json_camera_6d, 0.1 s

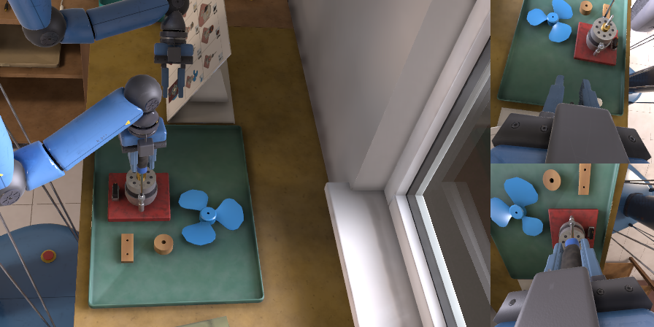R -233 -1 1506, -13 62 77, -95 15 -28, 28. L -183 -179 1686, -3 99 16, -99 0 -16, 28. Base. Camera 1399, 13 -62 -77
{"right": {"position": [-0.233, -0.001, 1.506], "rotation": [0.290, 0.767, -0.573, -0.948, 0.149, -0.280], "gripper": 0.028}, "left": {"position": [-0.183, -0.179, 1.686], "rotation": [0.159, 0.164, -0.974, -0.987, -0.005, -0.162], "gripper": 0.028}, "base": [0.000, 0.000, 0.000]}

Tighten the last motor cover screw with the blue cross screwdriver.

{"right": {"position": [-0.233, 0.000, 1.507], "rotation": [0.285, 0.768, -0.574, -0.951, 0.149, -0.272], "gripper": 0.000}, "left": {"position": [-0.182, -0.178, 1.686], "rotation": [0.159, 0.164, -0.974, -0.987, -0.005, -0.162], "gripper": 0.028}, "base": [0.000, 0.000, 0.000]}
